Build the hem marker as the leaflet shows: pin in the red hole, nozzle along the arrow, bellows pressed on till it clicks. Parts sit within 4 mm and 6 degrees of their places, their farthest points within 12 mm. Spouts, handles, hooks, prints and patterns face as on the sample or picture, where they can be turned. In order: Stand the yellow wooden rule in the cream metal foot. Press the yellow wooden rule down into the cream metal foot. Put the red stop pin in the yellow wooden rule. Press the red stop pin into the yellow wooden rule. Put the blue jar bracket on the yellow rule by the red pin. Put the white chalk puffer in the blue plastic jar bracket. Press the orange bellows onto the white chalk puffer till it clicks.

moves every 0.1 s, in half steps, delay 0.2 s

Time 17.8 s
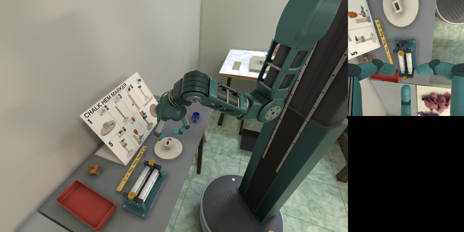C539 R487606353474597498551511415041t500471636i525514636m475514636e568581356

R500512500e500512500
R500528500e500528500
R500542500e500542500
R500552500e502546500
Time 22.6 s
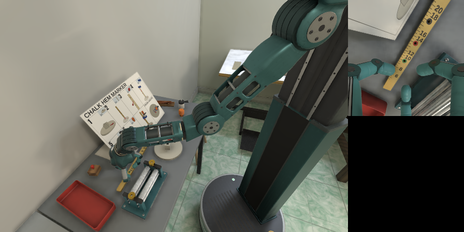C539 R442663349501600501595500468042t500470636i525514636m475514636e522589352

R500528500
R502520500
R500510500
hold
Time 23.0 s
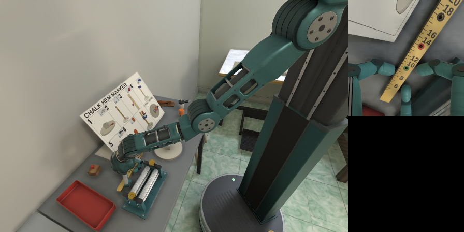C539 R442669349500600500595500468042t500470636i525514636m475514636e518586351

hold
Rt500503500i498499500m502499500
Rt500505500i496498500m504498500
Rt500505500
Ri496498501m504498501
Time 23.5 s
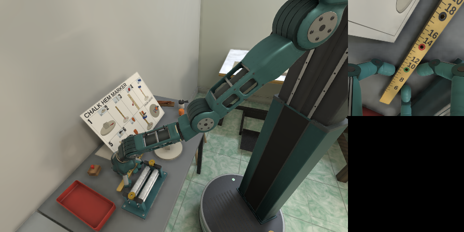C539 R442669349500600500595500468040t500472636i524514636m476514636e518585351

Rt500503501i496498501m504498501
Ri496498500m504498500
Rt500498500i496497500m504498500
Ri500500499m505497500
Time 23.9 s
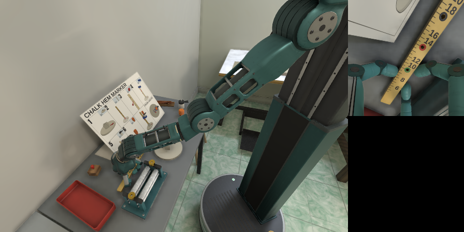C539 R442669349500600500595500468030t500476637i520511637m480511637e518585351

Ri501500500
Rt500502500i499499500m500500499
Rt500505498i495497498m501499498
Rm502499498
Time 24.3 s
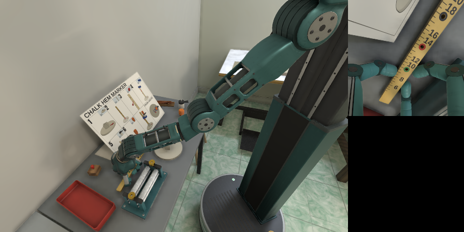C539 R442669349500600500595500468027t500474636i519511636m484509636e518586351

R500500500m503498498
R500492500t500504499
R498480500m503498499
R498462500
